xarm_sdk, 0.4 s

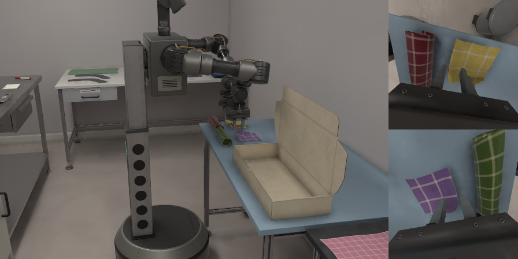R 435 -76 55, 3 5 -100, -100 5 -3, 33. L 445 144 56, 2 -5 -100, 100 -5 2, 32. Base. Camera -221 -1989 776, 20 92 -34, 98 -21 -1
right.set_servo_cartesian([434.8, -76.5, 54.6, -178.5, 3.0, -93.0])
right.set_gripper_position(252)
left.set_servo_cartesian([445.0, 144.1, 55.8, 179.0, 3.0, 87.1])
left.set_gripper_position(249)
base.move(0.0, 0.0, 0.0)

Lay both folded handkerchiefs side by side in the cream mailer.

right.set_servo_cartesian([438.7, -74.6, 26.6, -177.1, 2.8, -92.9])
left.set_servo_cartesian([448.4, 144.4, 27.0, 177.5, 3.0, 86.9])
base.move(0.2, 0.0, 0.0)
